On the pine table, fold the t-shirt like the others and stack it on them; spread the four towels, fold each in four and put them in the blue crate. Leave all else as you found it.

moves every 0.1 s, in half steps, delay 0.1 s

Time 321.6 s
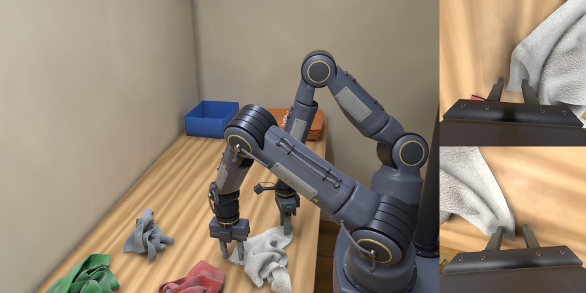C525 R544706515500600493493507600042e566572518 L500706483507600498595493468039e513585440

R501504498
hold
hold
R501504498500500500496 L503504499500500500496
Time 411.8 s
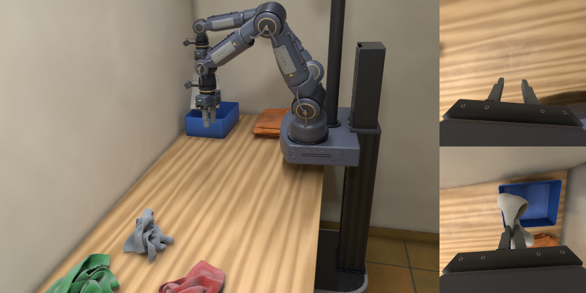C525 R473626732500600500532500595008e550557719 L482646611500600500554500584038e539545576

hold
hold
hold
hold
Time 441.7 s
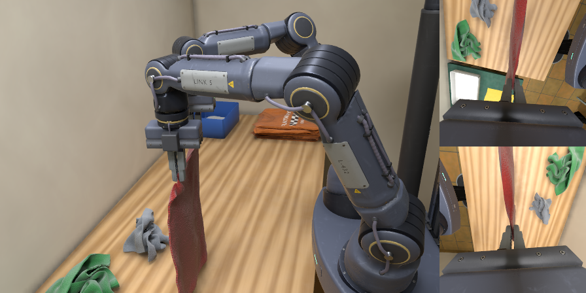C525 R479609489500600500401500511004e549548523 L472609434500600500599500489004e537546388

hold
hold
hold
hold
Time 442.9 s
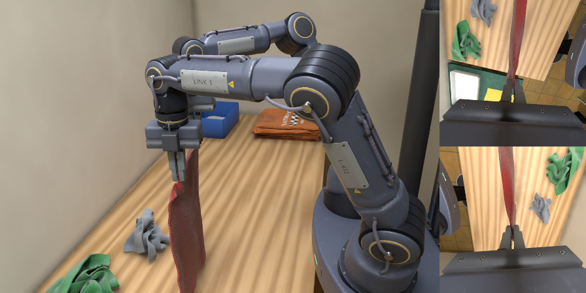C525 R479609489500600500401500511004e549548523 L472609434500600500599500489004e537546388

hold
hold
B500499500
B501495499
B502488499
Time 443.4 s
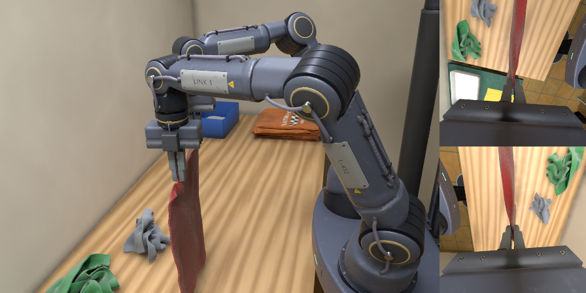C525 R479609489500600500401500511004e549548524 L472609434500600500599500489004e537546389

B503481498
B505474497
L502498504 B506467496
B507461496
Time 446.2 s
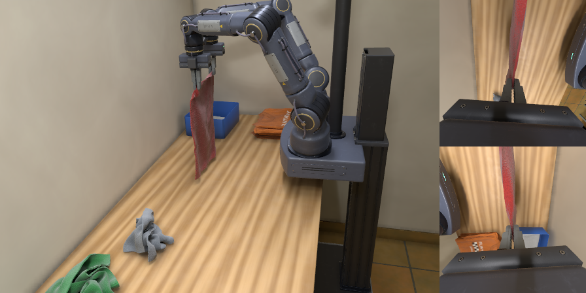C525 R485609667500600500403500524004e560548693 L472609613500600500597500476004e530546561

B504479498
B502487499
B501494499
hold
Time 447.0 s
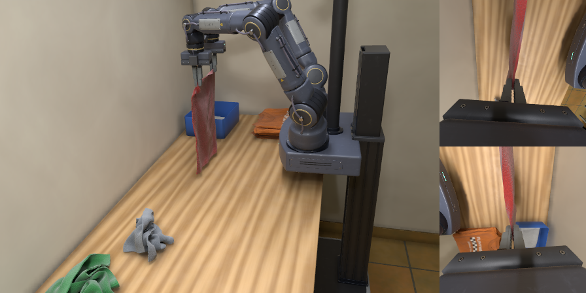C525 R486609675500600500403500524004e561548699 L473609621500600500597500475004e530546568

hold
hold
hold
hold
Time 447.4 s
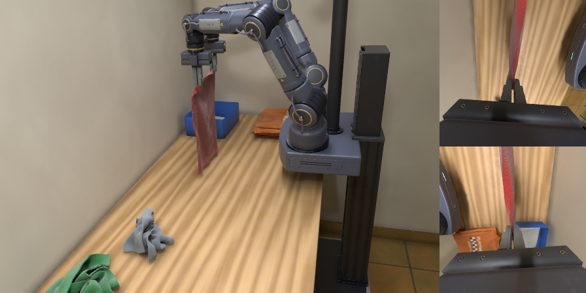C525 R486609675500600500403500524004e561548699 L473609621500600500597500475004e530546568

hold
hold
hold
hold
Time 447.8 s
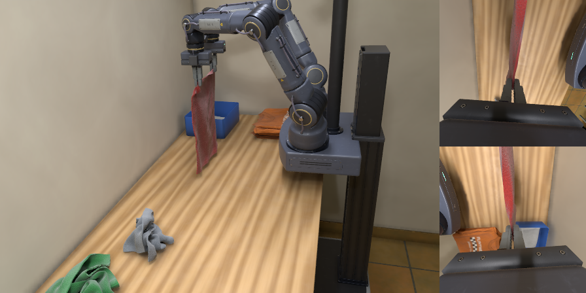C525 R486609675500600500403500524004e561548699 L473609621500600500597500475004e530546568

hold
hold
hold
hold
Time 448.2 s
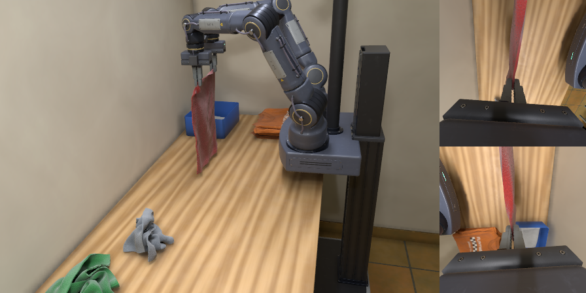C525 R486609675500600500403500524004e561548699 L473609621500600500597500475004e530546568

hold
hold
hold
R491494503501500503500 L489494502501500503500
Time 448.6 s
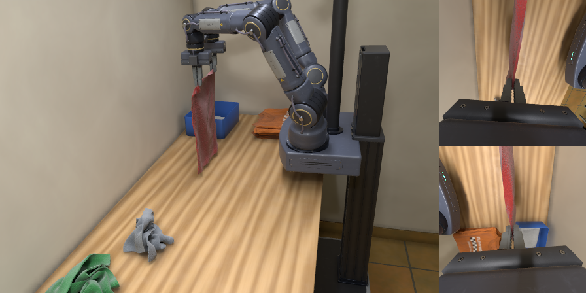C525 R486609675500600500403500524004e561548699 L473609621500600500597500475004e530546568

R476492508502502508500 L474492507502500508500
R461490513504502512500 L456490512504502512500
R451488516505502515500 L447488516505502515500
R440486519505502518500 L436486518504502517500
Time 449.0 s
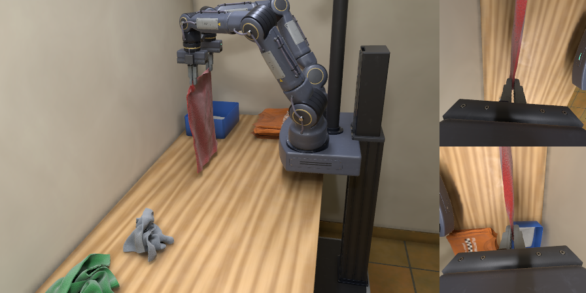C525 R479607677493600502403493525004e558549698 L465607624493600503596508475004e528547570

R432488521506502520500 L429488521503502521500
R428490520505502522500 L424490522505502522500
R428492520505502522500 L424492522506502523500
R428494520505502522500 L424496518506502520500
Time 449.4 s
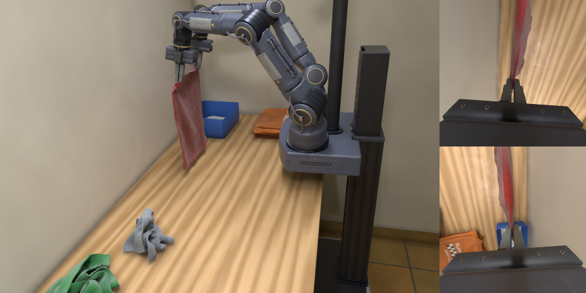C525 R464605682480598505406479526004e553552697 L449605629479598506594522474004e522551575

R427496517506502523500 L425498516506502520500
R426500512506502520500 L425500513504500519500
R425502509505500518500 L424502508504500519500
R424506508505500518500 L421506504505500518500
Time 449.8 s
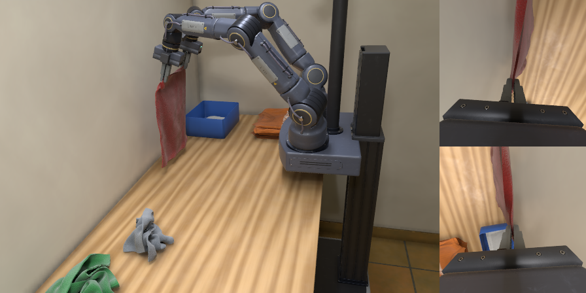C525 R449606685467594509410466526004e545557695 L433606632466594509590535474004e516556580

R425510506505500518500 L425510502505500518500
R434518503506500520500 L436518499506500520500
R453526499506500523500 L454526497505500522500
R495534492 L494534491
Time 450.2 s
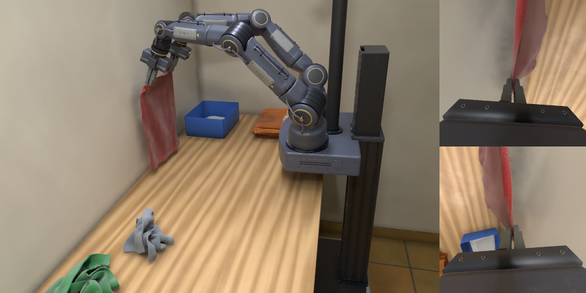C525 R434611685453587513416451524004e539561692 L419611632453587513584549476004e512560581

R535538489501500506500 L535538487502500504500
R562530485499500497500 L561528482499500497500
R574522481498500492500 L572522480497500493500
R575522479498500489500 L572520480497500491500
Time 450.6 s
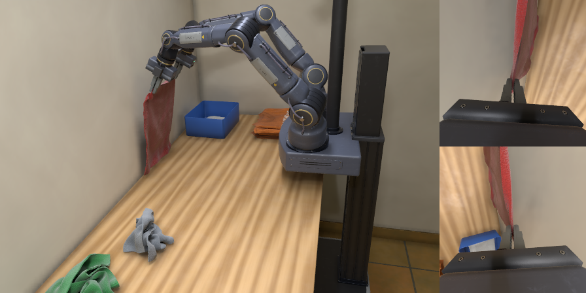C525 R444616683455588513415453524004e547555695 L429616629455588513585547475004e518554575

R570528481496500488500 L570528481498500489500
R566536483496500488500 L565538480498500489500
R563542483496500488500 L564544482496500488500
R561546482498500489500 L561546482496500488500
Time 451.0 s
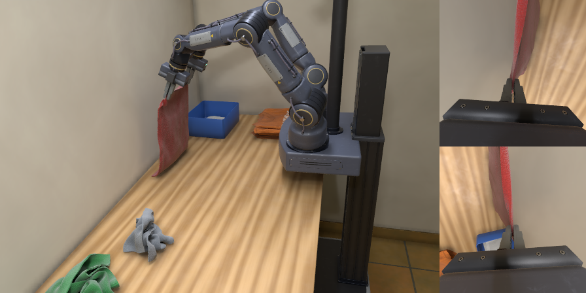C525 R458624679462592510412460525004e553552696 L442624625462592511588540475004e524550570

R560548484498500489500 L560546484496500488500
R560548484498500489500 L559546483498500489500
R562546485498502489500 L560546484498500489500
R563546483498500489500 L561546482497500491500
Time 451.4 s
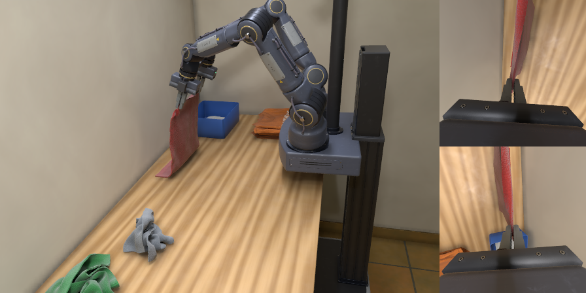C525 R470634675469595509409468526004e557550697 L455634621469595509591532474004e527548567

R560546484497500491500e508500510 L560544484497500491500
R560548484497500491500 L561548482497500491500
R560546484497500491500 L559548483498500492500
R559546483499500490500 L559548483498500492500
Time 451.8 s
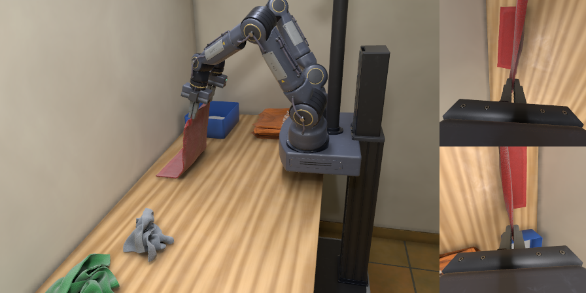C525 R482644672475597507407474527004e559549698 L466644618475596507593526473004e529547566

R559548483498500492500 L559548483497500491500
R557550485497500491500 L557550485497500491500
R556550486497500491500 L557550485497500491500
R555552485498500492500 L556552484498500492500
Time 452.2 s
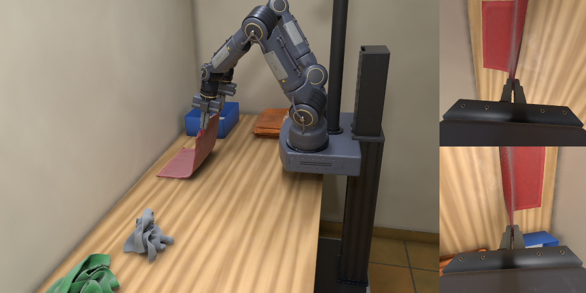C525 R493654669481598505406480527004e558549698 L478654615481598505594520473004e529547566

R555554485498500492500 L553552484498500492500
R555554485498500492500 L553554484498500492500
R552554486498500492500 L552554486497500493500
R552556486498500492500 L552556486497500493500
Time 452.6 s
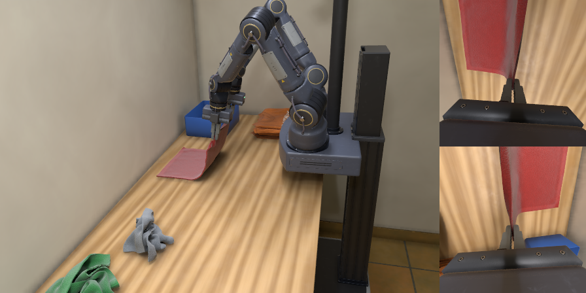C525 R504666665486599504405486527004e555551696 L489666612486599504595514473004e527548568

R549554486497500493500 L549556486497500493500
R549556486497500493500 L549556486497500493500
R549556486499500494500 L549556486500500493500
R548556488500500493500 L547556485500500493500
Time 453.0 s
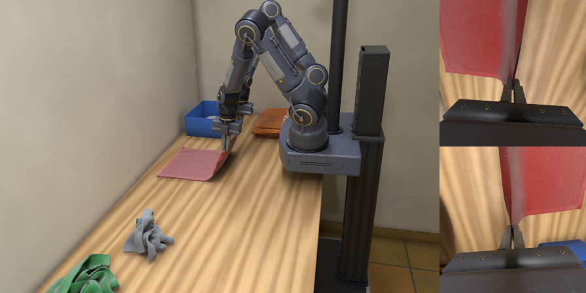C525 R514677663491600502404490527004e549553692 L498677609491600503596509472004e523551574

R549558486498500492500 L547560485497500493500
R548560488497500493500 L546560487497500493500
R545560489499500494500 L545560489499500494500
R544560488499500494500 L545558489499500494500
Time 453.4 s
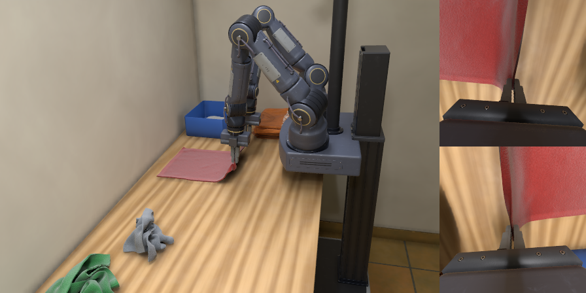C525 R523690660495600501404495528004e540558683 L508690606496600502596505473004e518556587

R544560488499500494500 L544558488498500496500
R541556488499500494500 L540554490498500496500
R534546491499500494500 L531546492498500496500
R526534493 L524534492
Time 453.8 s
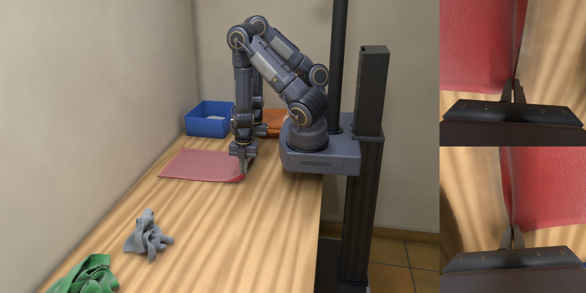C525 R531702658500600500404500528004e533565662 L516702604499600500596501473004e517564607

R519524496 L517526492499500497500
R511512498
L504506500500500500490
hold
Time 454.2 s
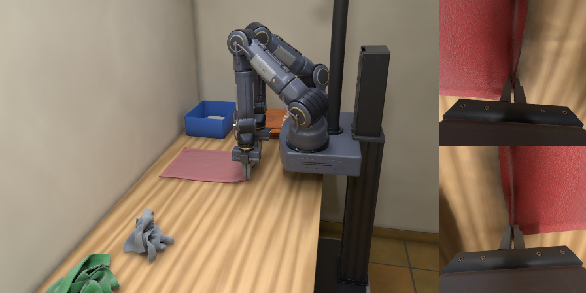C525 R533705657500600500404500528004e533568646 L517704603500600500596500472005e518568613

hold
hold
L504504498
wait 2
L507498500498500492500
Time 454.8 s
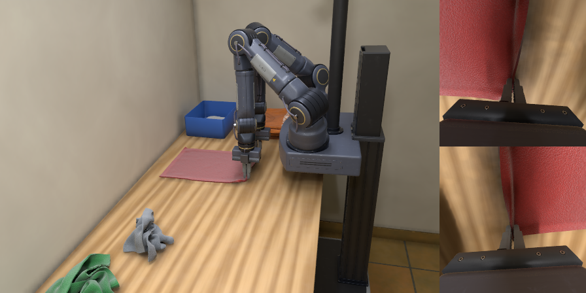C525 R533705657500600500404500528004e533568647 L517704604499600500596501472004e518568614

L504492500494500487500
L496482500494500484500
L490474501490500482500
L490470501488500478500
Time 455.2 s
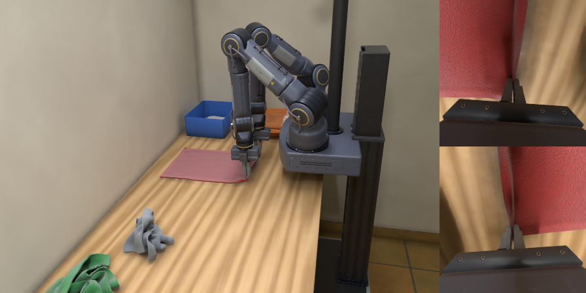C525 R533705657500600500404500528004e533568647 L517702604508600496596491473003e508567589

L494470501488500474500
L498474503487500472500
L498476503487500472500
L498480503487500472500
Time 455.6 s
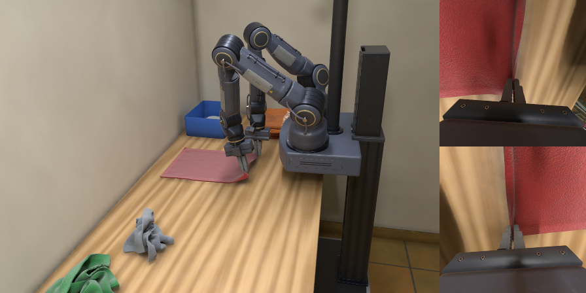C525 R533705657500600500404500528004e534568647 L516696604526596487592472474003e502571576

L497480501487500472500
L497482501487500472500
L497482501487500472500
L498484499485500471500
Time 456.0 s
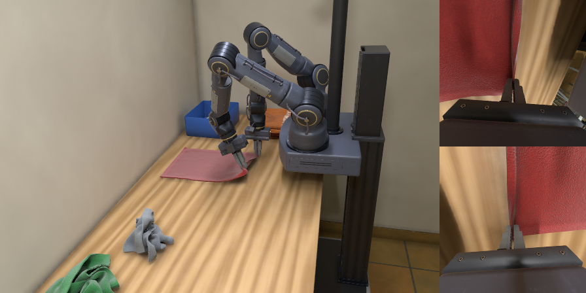C525 R533704657500600500404500528004e534568647 L515692605544588479585452478003e498577575

L498484499484500473500
L497488498486500477500
L497492498490500479500
R505502503501500498500 L499496497491500485500
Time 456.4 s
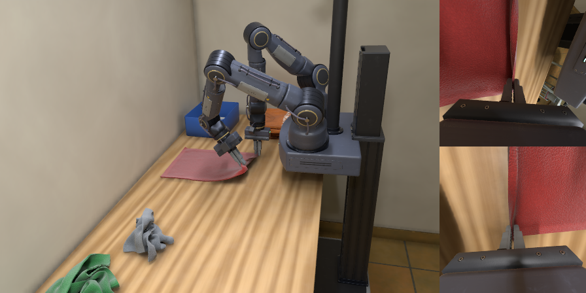C525 R533704657499600500404500528004e534568647 L514690605560575472574435483003e495583577

L499496497493500488500
hold
hold
hold
